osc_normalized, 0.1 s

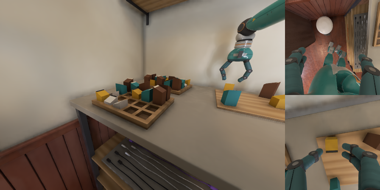R 435 -705 886, 0 0 -100, -92 -40 0, 47, tips 0 -33 146, 12 31 146, -12 31 147. L 299 165 1066, 1 0 -100, 32 -95 0, 126, tips 0 75 145, 12 -74 147, -12 -74 147. Base. Head -26 20. Camera 183 -41 976, 85 -41 -34, -44 -90 0

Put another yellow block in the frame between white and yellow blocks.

[0.004, -0.003, -0.025, 0.000, 0.000, 0.000, 0.26, 0.000, 0.000, 0.000, 0.000, 0.000, 0.000, 0.000, 0.000, 0.000, 0.000, 0.000, 0.000, 0.000, 0.000, 0.000, -1.00, 0.000, 0.000, 0.000, 0.000, 0.000, 0.000, 0.000, 0.000, 0.000, 0.000, 0.000, 0.000, 0.000, 0.000]
